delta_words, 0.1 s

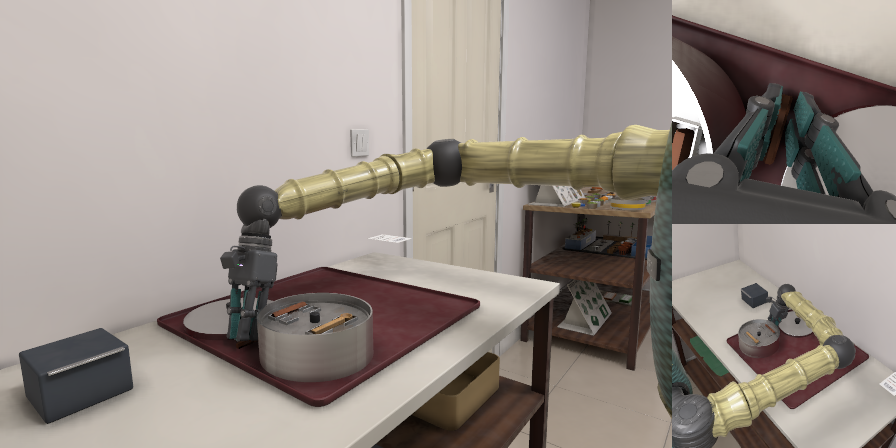R -181 330 779, -13 95 -29, -75 10 66, 16. Base. Camera 361, -1 17 99, 100 4 0

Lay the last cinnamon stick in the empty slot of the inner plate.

R right 1 cw 1 close 7 B500500500
